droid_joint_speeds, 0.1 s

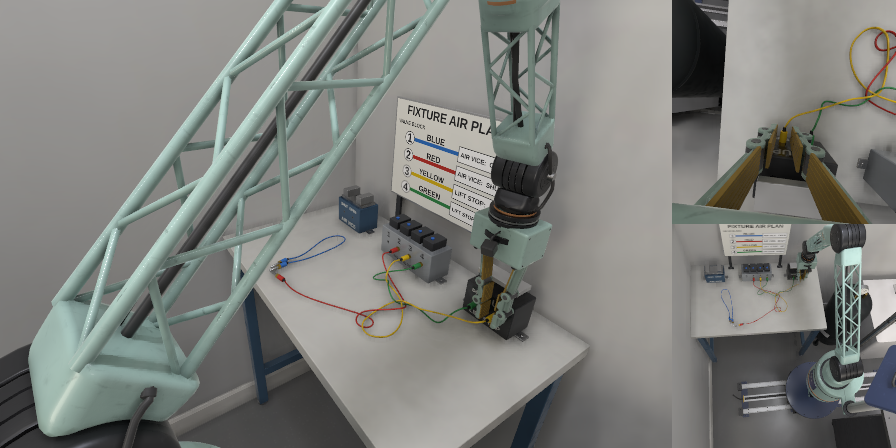R joints 82 41 110 -1 27 9, 124 -724 908, -1 -2 -100, 100 -1 -1, 27. Torso joints 155. Camera -235 -86 1485, 74 -47 -48, -54 -84 0

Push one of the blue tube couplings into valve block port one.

[-0.01, -0.16, 0.12, 0.00, 0.03, 0.01, 0.85, 0.000]
